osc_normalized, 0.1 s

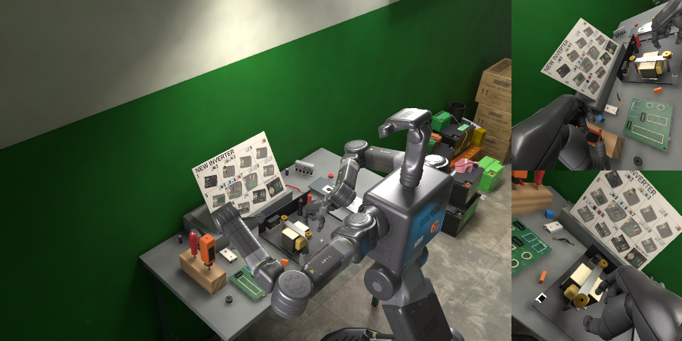R 300 73 150, -1 0 -100, 99 10 -1, 25, tips 15 20 124, 13 76 127, 7 44 74, -10 40 66, -21 39 60. L 357 430 273, 0 0 -100, -75 66 0, 20, tips 17 -22 107, 17 -72 108, 6 -43 74, -10 -40 66, -21 -39 59. Base. Camera -527 1189 1375, 58 -57 -57, -70 -71 -1

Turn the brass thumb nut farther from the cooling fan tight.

[0.004, 0.014, 0.001, 0.000, 0.000, 0.000, 0.49, -0.001, 0.006, 0.000, 0.000, 0.000, 0.000, 0.000, 0.000, 0.000, 0.000, 0.000, 0.000, 0.000, 0.000, 0.000, 0.000, 0.000, 0.000, 0.000, 0.000, 0.000, 0.56, 0.000, 0.000, 0.000, 0.000, 0.000, 0.000, 0.000, 0.000, 0.000, 0.000, 0.000, 0.000, 0.000, 0.000, 0.000, 0.000, 0.000, 0.000]
